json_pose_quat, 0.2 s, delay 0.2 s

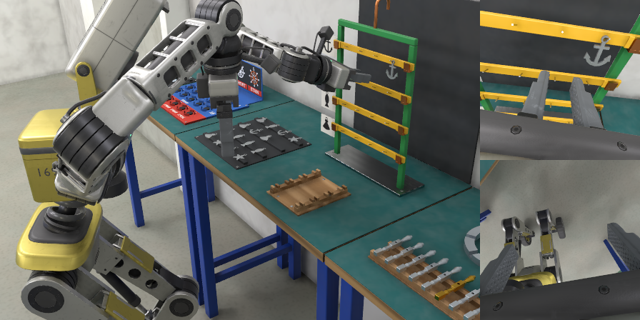R 334 -270 1120, 0 0 -100, 0 -100 0, 110. L 661 99 1083, 83 45 -32, 45 -89 -8, 27. Base. Camera 346 -1161 1530, 1 89 -46, 100 -4 -5
{"right": {"position": [0.334, -0.270, 1.120], "rotation": [0.001, -1.000, 0.000, 0.000], "gripper": 0.110}, "left": {"position": [0.661, 0.099, 1.083], "rotation": [0.168, -0.794, -0.165, -0.560], "gripper": 0.027}, "base": [0.000, 0.000, 0.000]}

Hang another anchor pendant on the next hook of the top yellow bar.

{"left": {"position": [0.612, 0.172, 1.022], "rotation": [0.129, -0.876, -0.164, -0.434]}}
